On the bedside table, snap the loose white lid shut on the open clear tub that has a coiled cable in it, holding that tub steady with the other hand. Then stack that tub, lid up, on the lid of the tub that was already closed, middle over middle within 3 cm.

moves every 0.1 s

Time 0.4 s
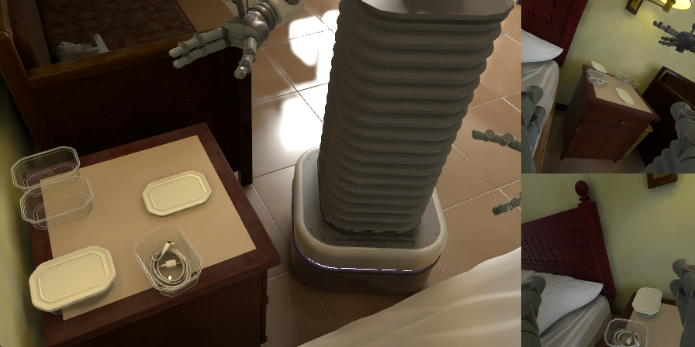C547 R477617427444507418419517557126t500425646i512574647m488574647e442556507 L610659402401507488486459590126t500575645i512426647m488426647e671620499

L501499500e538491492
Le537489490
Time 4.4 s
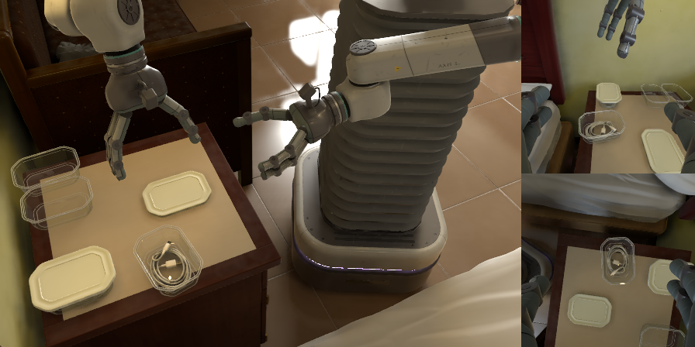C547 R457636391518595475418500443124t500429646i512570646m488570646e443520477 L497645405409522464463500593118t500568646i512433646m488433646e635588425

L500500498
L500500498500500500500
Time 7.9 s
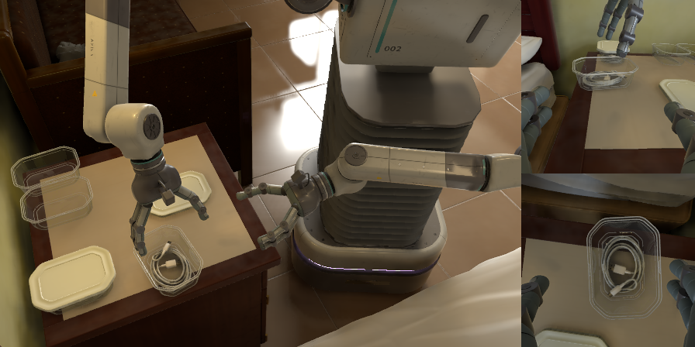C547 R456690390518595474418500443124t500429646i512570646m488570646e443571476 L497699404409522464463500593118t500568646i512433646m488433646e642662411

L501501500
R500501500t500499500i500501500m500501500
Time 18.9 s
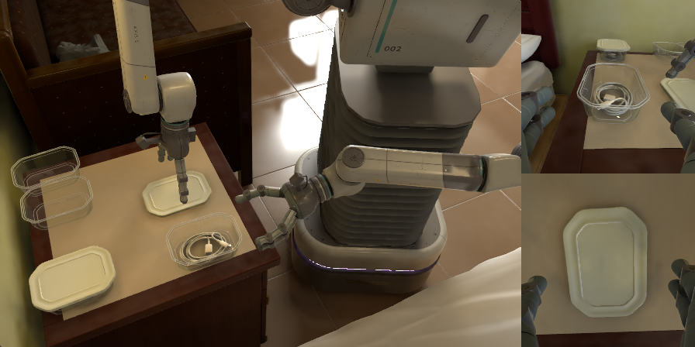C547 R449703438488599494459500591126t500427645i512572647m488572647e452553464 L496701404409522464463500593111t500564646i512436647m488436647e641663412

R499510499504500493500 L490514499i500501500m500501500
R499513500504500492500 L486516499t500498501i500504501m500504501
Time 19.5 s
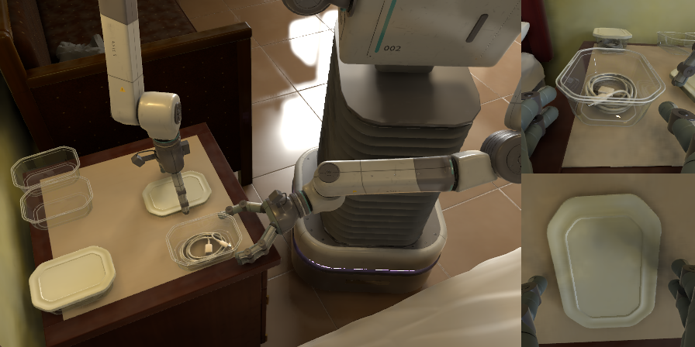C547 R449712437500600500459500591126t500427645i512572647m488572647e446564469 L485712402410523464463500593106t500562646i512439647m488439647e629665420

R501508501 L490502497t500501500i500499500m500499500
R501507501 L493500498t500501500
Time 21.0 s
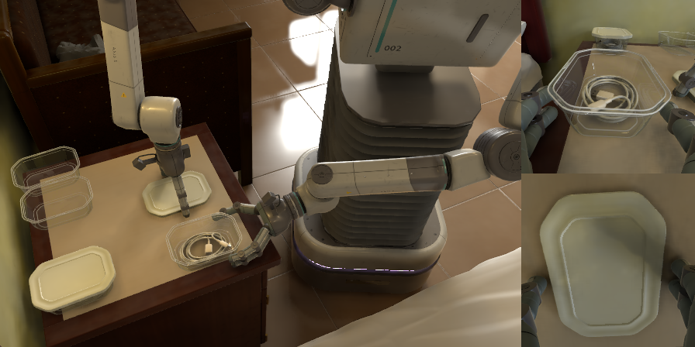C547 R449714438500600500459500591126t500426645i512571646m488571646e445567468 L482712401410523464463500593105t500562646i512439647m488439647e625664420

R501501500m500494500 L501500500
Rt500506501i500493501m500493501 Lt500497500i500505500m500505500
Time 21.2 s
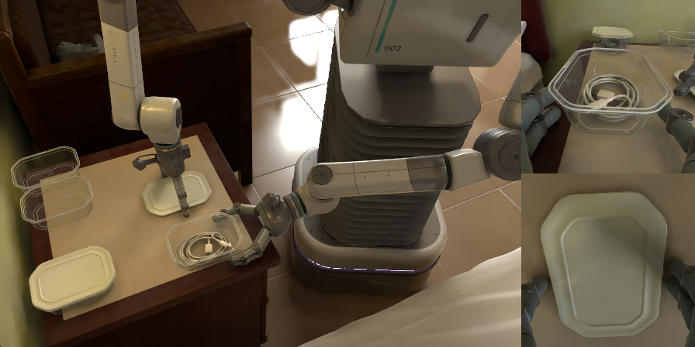C547 R449714437500600500459500591125t500427645i512569646m488569646e445567468 L482712401410523464463500593099t500559646i512442647m488442647e625664421

Rt500506501i500493501m500493501 Lt500498500i500505500m500505500
Rt500506501i500493501m500492501 L500498501i500505500m500505500
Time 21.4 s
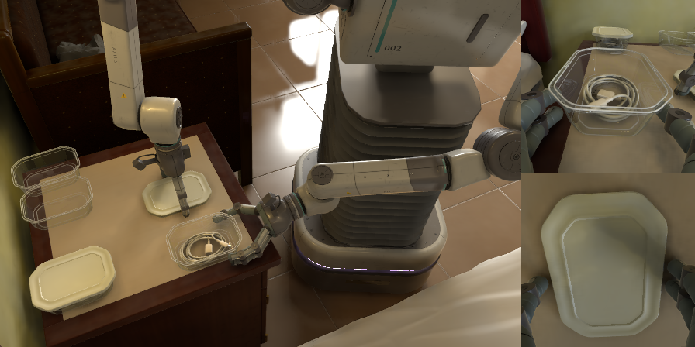C547 R449714437499600500459500591122t500429645i512567646m488568646e445567468 L482712401410523464463500593096t500558646i512445647m488445647e625664421

Rt500506501i500493501 Lt500498500i500501500m500505500
Rt500506501i500493501m500493501 Lt500502500i500499500m500505500
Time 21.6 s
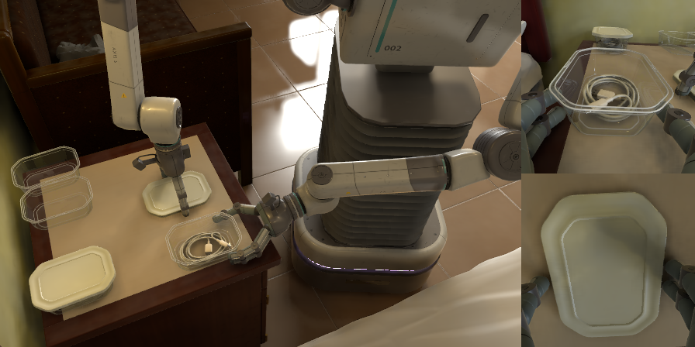C547 R449714437499600500459499591119t500430644i512566646m488565646e445567468 L482712401410523464463500593094t500558646i512445646m488448647e625664421

Rt500506501i500493501m500492501 Lm500505500
Rt500506501i500493501 Lm500505500
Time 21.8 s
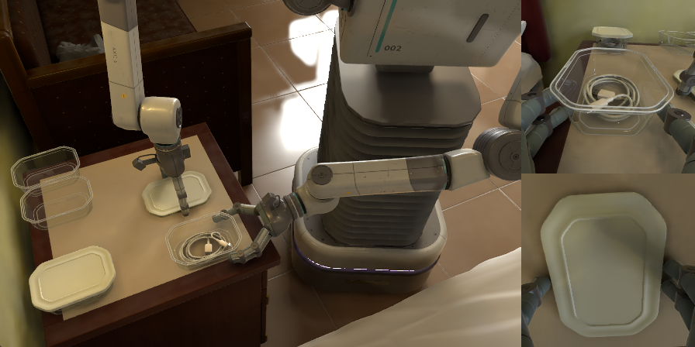C547 R449714437499600500459499591116t500431644i512564646m488564646e445567468 L482712401410523464463500593095t500559646i512444647m488451647e625664421

Rt500506501i500493501m500493501 Lm500505500
Rt500507501i500493501m500492501 Lm500505500
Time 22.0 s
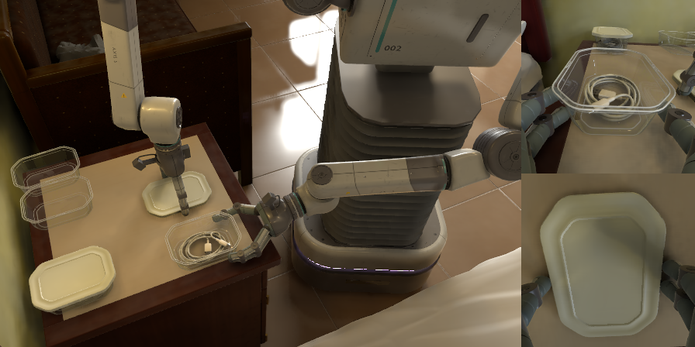C547 R449714437499600501460499591114t500432644i512563646m488563646e445567468 L482712401410523464463500593095t500560646i512444647m488453647e625664421

Rt500502501i500493501m500497501 Lt500495500i500502500m500501500
Rt500502501i500498501 Lt500494500
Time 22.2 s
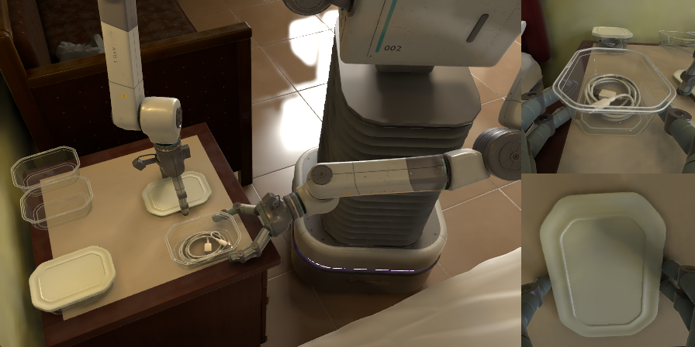C547 R449714438499600501460499591114t500432644i512562646m488562646e445567468 L482712401410523464463500593093t500559646i512445647m488452647e625664421

Rt500505502i500496501m500496501 Lt500494500i500503500m500501500
Lm500504500
hold
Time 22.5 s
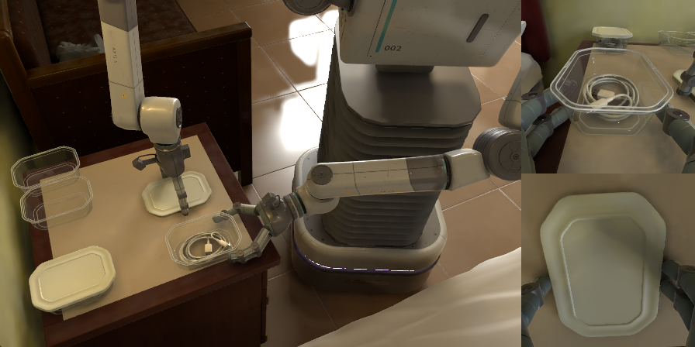C547 R449714437499600500460499591113t500432645i512563646m488562646e445567468 L482712401410523464463500593091t500557645i512446646m488451646e625664421

R501501501
R501499501
R501496501
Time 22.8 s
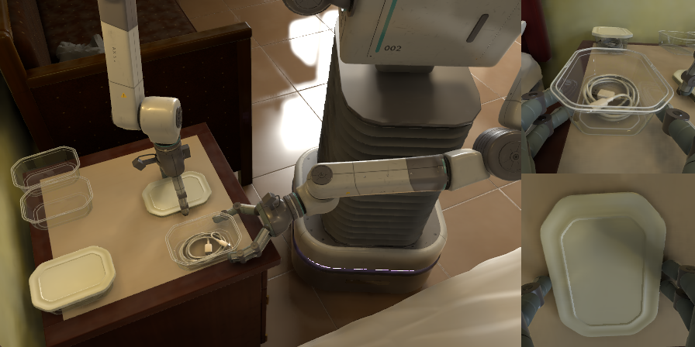C547 R449714437499600500459499591113t500432645i512563646m488562646e445567468 L482712401410523464463500593091t500557645i512446646m488451646e625665421

R501492501
R501487501t500504501
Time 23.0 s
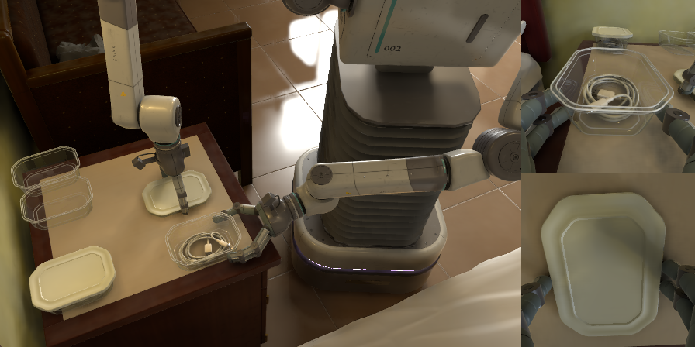C547 R449713438500600500459500591113t500432645i512562646m488562646e445565469 L482712401410523464463500593091t500557645i512446646m488451646e625665421

R501477501
R502466499
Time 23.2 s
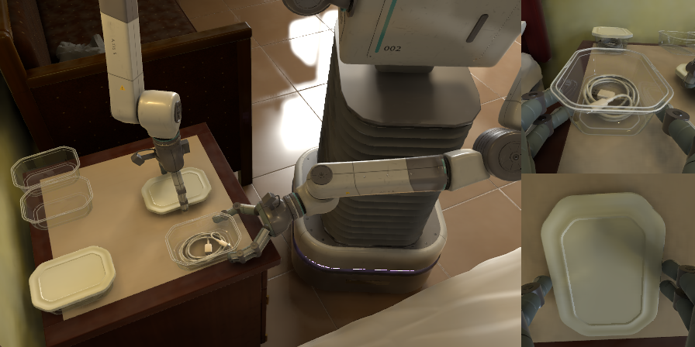C547 R449709438500600500460500591113t500432645i512562646m488562646e447562470 L482712401410523464463500593091t500557645i512446646m488452646e625665421

R506460491m500496501
R511462480
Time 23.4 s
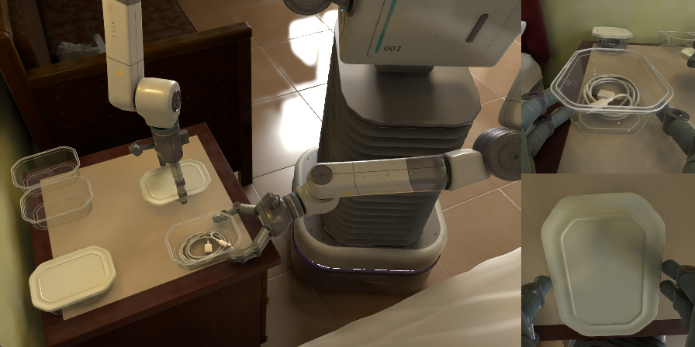C547 R450700436499600500460500591113t500432645i512562646m488562646e450555473 L482712401410523464463500593091t500557645i512446646m488452646e625664421

R517474468
R522489459500501500500
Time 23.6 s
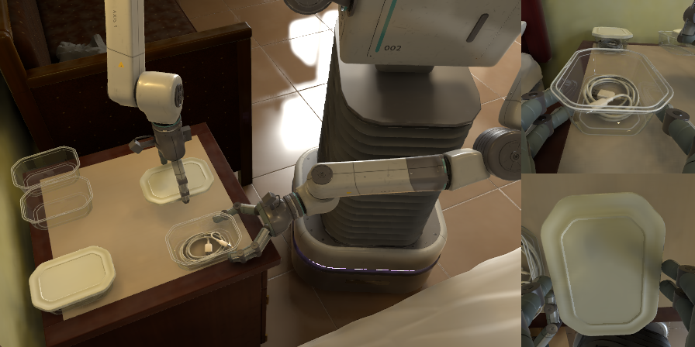C547 R454694429499600500459500591113t500432645i512562646m488562646e452551472 L482712401410523464463500593091t500557645i512446646m488452646e625664421

R523498456
R524499454500501499500e495514468
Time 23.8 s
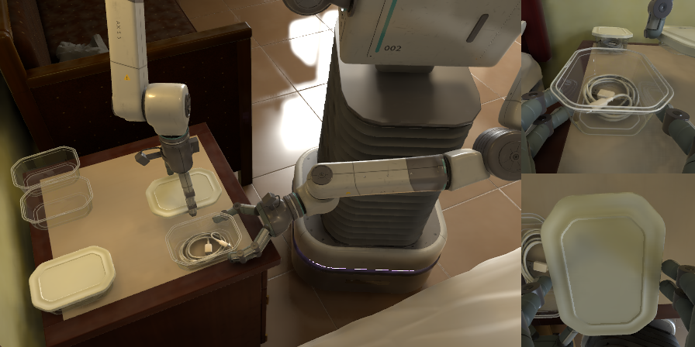C547 R459694419499600500460499592113t500432645i512562646m488562646e452553465 L482712401410523464463500593091t500557645i512446646m488452646e625665421

R523498456e496515469
R523498458499501500500e496516472
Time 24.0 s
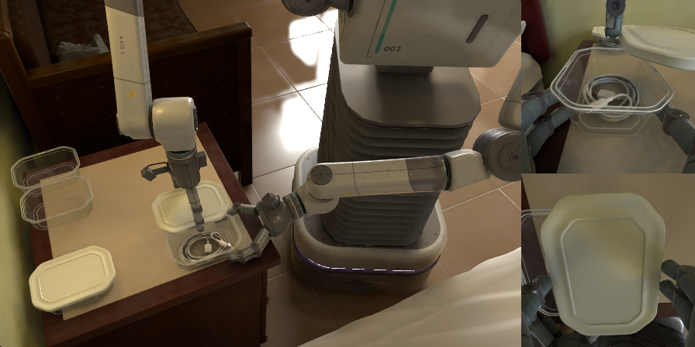C547 R464694409500600501461499592113t500432645i512562646m488562646e451556458 L482712401410523464463500593091t500557645i512446646m488452646e625665421

R519498465
R514498476
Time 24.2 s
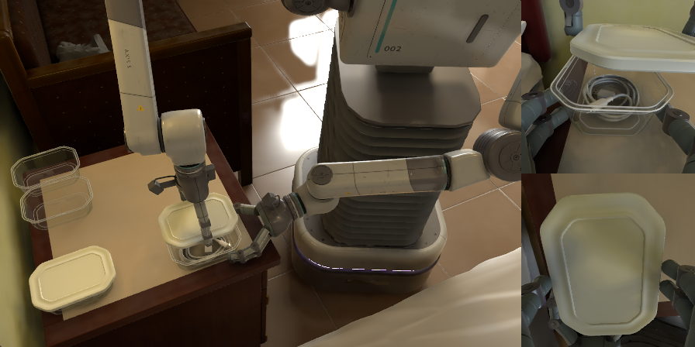C547 R468694401500600501461499592113t500432645i512562646m488562646e451559453 L482712401410523464463500593091t500557645i512446646m488452646e625665421

R508498486
hold
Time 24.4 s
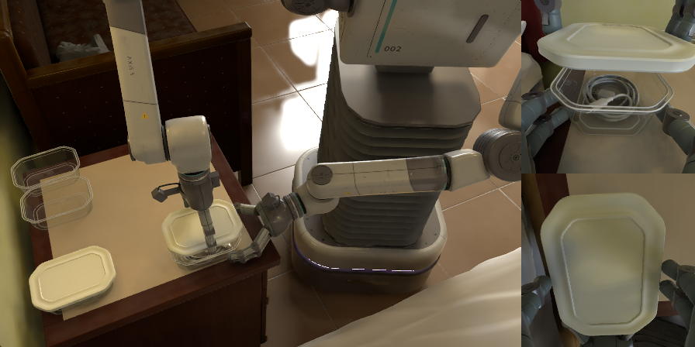C547 R470694397500600500461500592113t500432645i512562646m488562646e451560451 L482712401410523464463500593091t500557645i512446646m488452646e625665421

hold
R501498501
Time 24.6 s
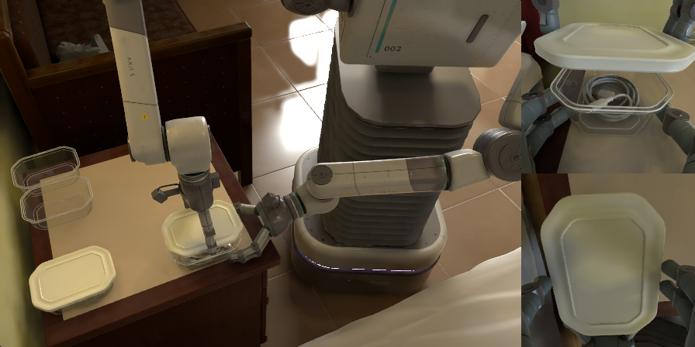C547 R470694397500600500461500592113t500432645i512562646m488562646e451560451 L482712401410523464463500593091t500557645i512446646m488452646e625665421

R501499501
R500503501500501500500
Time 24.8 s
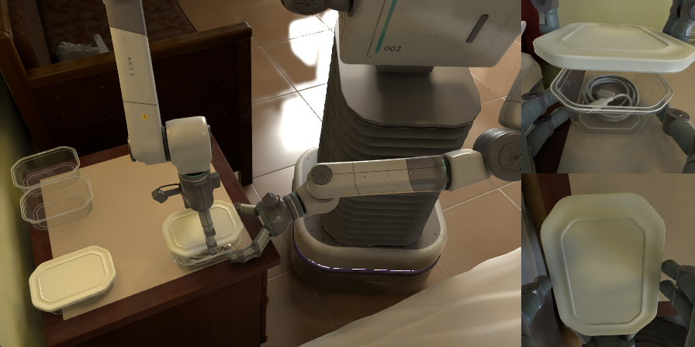C547 R470694397500600500461500592113t500432645i512562646m488562646e451560451 L482712401410523464463500593091t500557645i512446646m488452646e625665421

R500508502
R500512502
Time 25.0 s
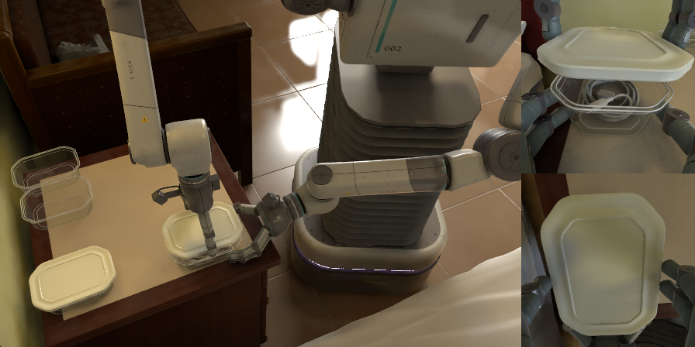C547 R470696397500600500462500593113t500432645i512562646m488562646e450561450 L482712401410523464463500593091t500557645i512446646m488452646e625665421

R500513501
R500511501
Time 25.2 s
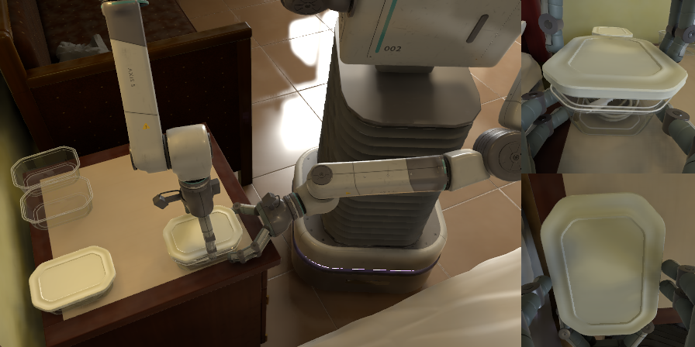C547 R470700397500600500462500593113t500432645i512562646m488562646e450564448 L482712401410523464463500593091t500557645i512446646m488452646e625665421

R501506500
R501504501
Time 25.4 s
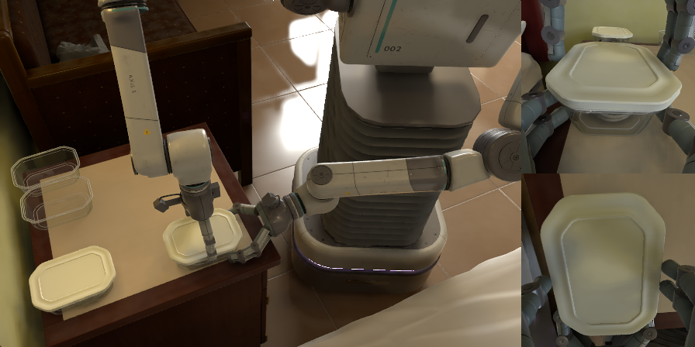C547 R470702397500600500462500593113t500432645i512562646m488562646e450565447 L482712401410523464463500593091t500557645i512446646m488452646e625665421

R501503501
R501502501
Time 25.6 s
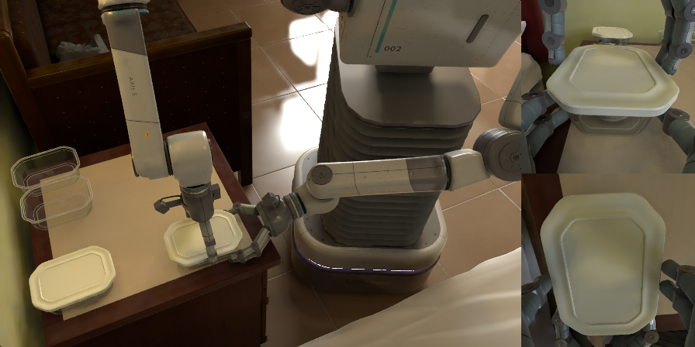C547 R470703397500600500462500593113t500432645i512562646m488562646e449566446 L482712401410523464463500593091t500557645i512446646m488452646e625665421

hold
hold
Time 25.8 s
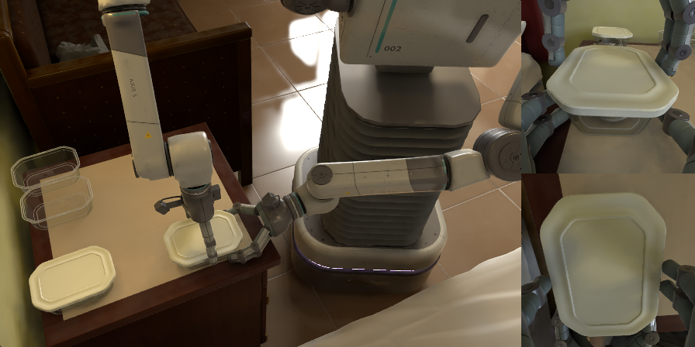C547 R470703397500600500462500593113t500432645i512562646m488562646e449566446 L482712401410523464463500593091t500557645i512446646m488452646e625665421

Rt500503501i500497501m500497501
R500497501t500501500i500499500m500499500 Lt500495500i500502500m500505500
Rt500499500i500501500m500501500 Li500503500m500506500
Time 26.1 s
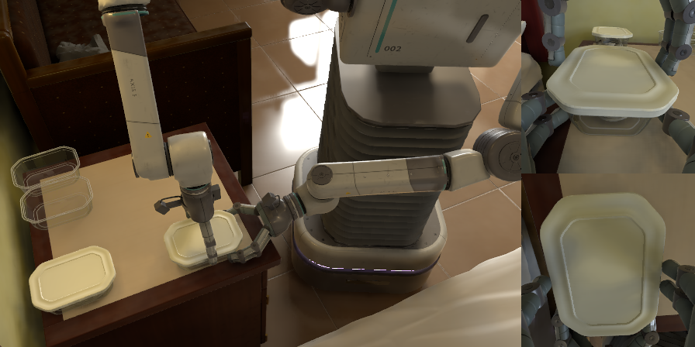C547 R470703397500600500462500593113t500432645i512562646m488562646e449566446 L482712401410523464463500593091t500557645i512446646m488452646e625665421

R501497501t500499500 Lt500494500m500507500
R501497501t500498500i500502500m500502500 Lt500494501
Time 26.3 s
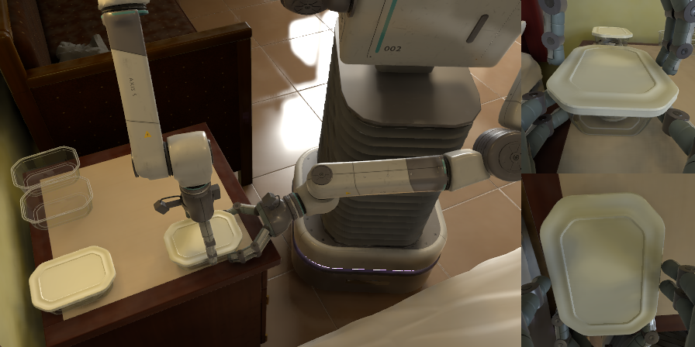C547 R470703397500600500462500593115t500431645i512563646m488563646e449566446 L482712401410523464463500593090t500557645i512446646m488452646e625665421

R501495501t500498500i500503500m500503500 Li500503501
R501490500t500496500i500507500m500507500
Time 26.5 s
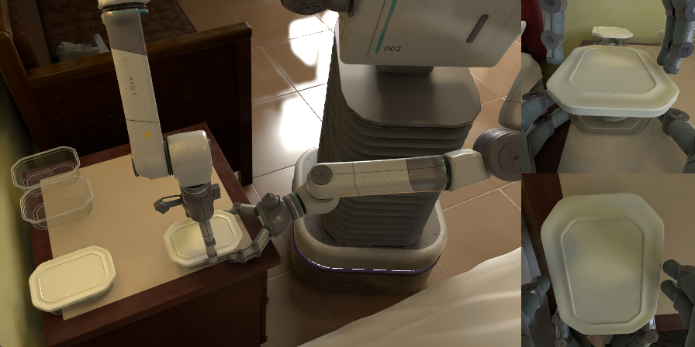C547 R470702397500600500462500593117t500429645i512564646m488564646e449565447 L482712401410523464463500593090t500557645i512447646m488452646e625665421

R502486499t500499500
R502489499t500501500i500503500m500503500
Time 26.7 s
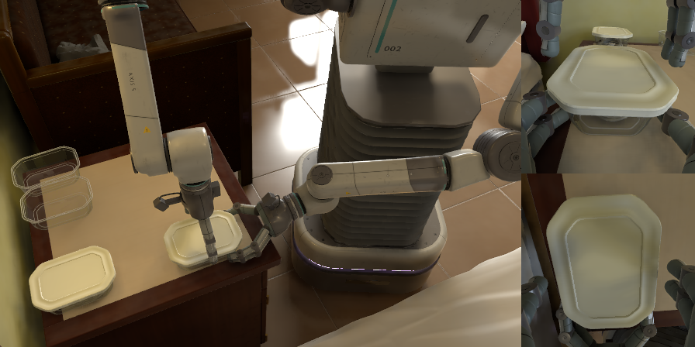C547 R470700397500600500462500593125t500427645i512569646m488569646e450564448 L482712401410523464463500593090t500557645i512447647m488452646e625665421

Rt500502501
hold
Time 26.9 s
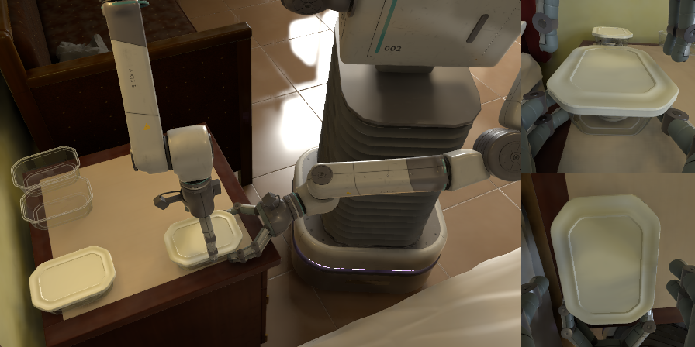C547 R470699397500600500462500593123t500429645i512569646m488569646e450563448 L482712401410523464463500593090t500557645i512447647m488452646e625665421

hold
R500499501t500504500i500496500m500496500
Rt500509500i500490501m500490501
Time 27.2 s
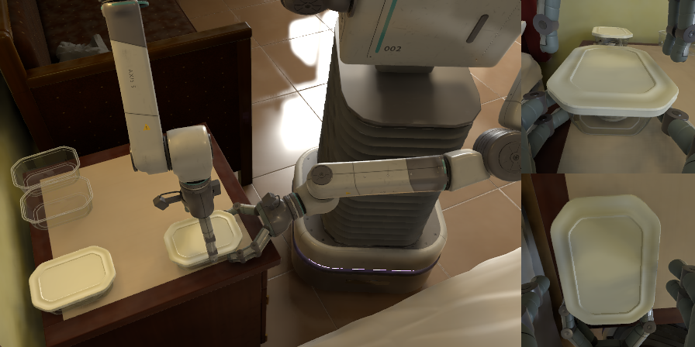C547 R470699397500600500462500593121t500430646i512568646m488568646e450563448 L482712401410523464463500593090t500557645i512447647m488452646e625665421

R501500501t500511500i500487501m500487501
Rt500510500i500488500m500487500
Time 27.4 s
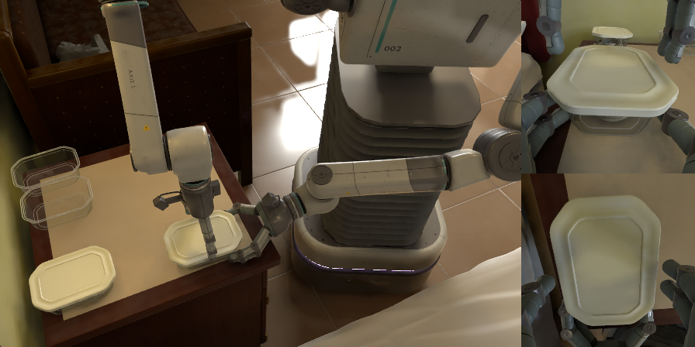C547 R470699397500600500462500593107t500437646i512561647m488561647e450564448 L482712401410523464463500593090t500557645i512447647m488452646e625665421

R501500501t500507500i500489500m500489500
Rt500505500i500496500m500496500
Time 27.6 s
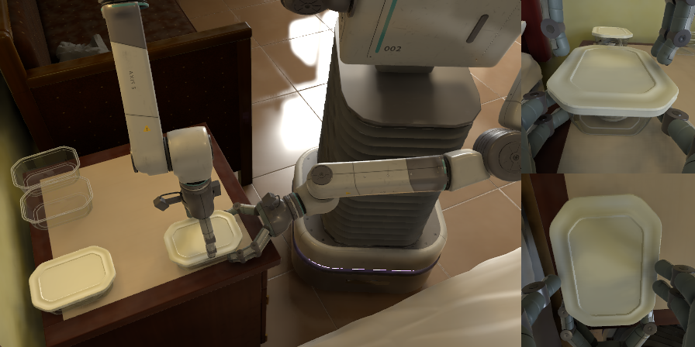C547 R470700397500600500462500593094t500442646i512554647m488553647e450564448 L482712401410523464463500593090t500557645i512447647m488452646e625665421

R500500501t500505500i500495500m500496500
R500500501t500504500i500500499m500500499
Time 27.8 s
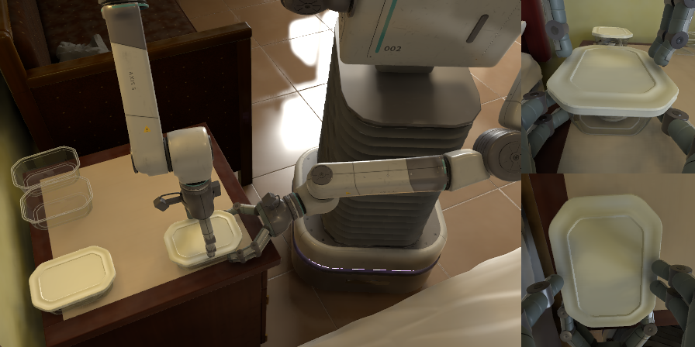C547 R470700397500600500462500593090t500445646i512552647m488552647e450564447 L482712401410523464463500593090t500557645i512447647m488452646e625665421

R501501502t500508501i500489500m500489500
R501503501t500499500i500498500m500498500
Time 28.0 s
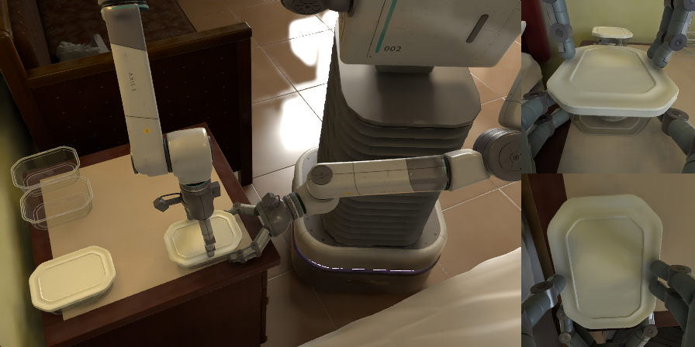C547 R470701397500600500462500593084t500448646i512549646m488549646e450564447 L482712401410523464463500593090t500557645i512447647m488452646e625665421

R501507501t500501499i500498500m500498500
R501511502t500500499i500502500m500502500
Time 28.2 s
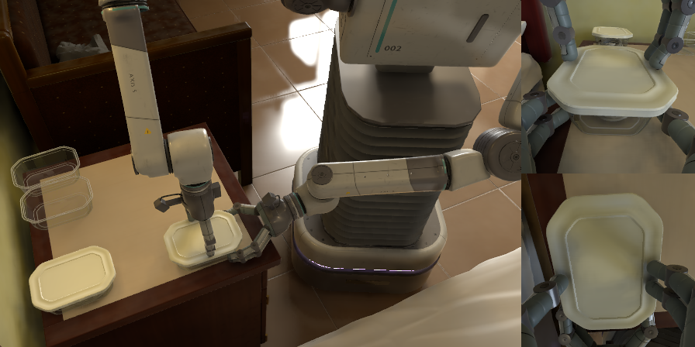C547 R470701397500600500462500593081t500449646i512548646m488547646e450565447 L482712401410523464463500593090t500556646i512447647m488452646e625664421

R501516503m500502500
R501519505i500501501m500502501
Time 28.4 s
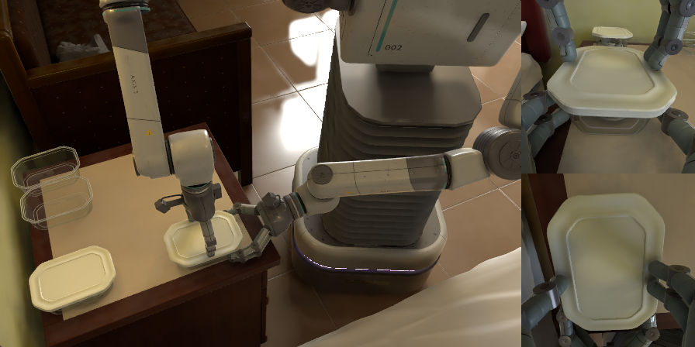C547 R470702396499600500462500593082t500450645i512549645m488549645e450565446 L482712401410523464463500593090t500556646i512447647m488452646e625664421

R501519505
R500517506t500499501i500500502
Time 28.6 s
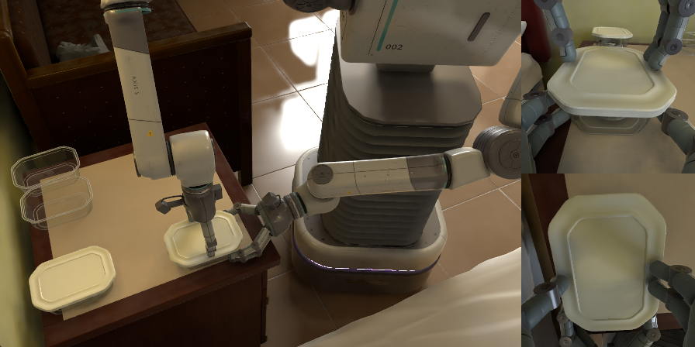C547 R470702396499600500462500593082t500451645i512550645m488550645e450566445 L482712401410523464463500593090t500556646i512446647m488452646e625664421

R499500500500500500500t500500501i500499502m500499502 L500500500
Ri500498502
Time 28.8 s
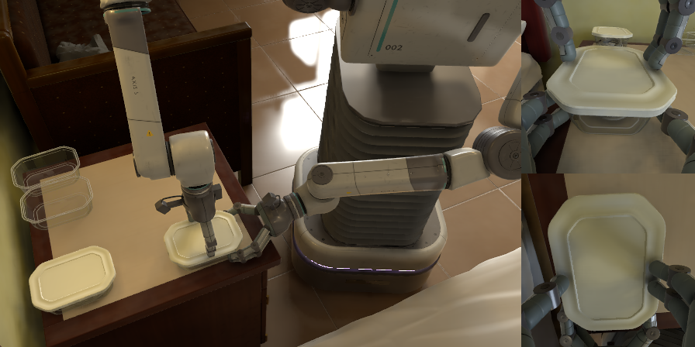C547 R470701396499600501462499592082t500451645i512549646m488549646e450566445 L482713401410523464463499593089t500556646i512447647m488453646e625665421

Rm500499501
R501501502t500500501i500497501m500498501 Lm500504500
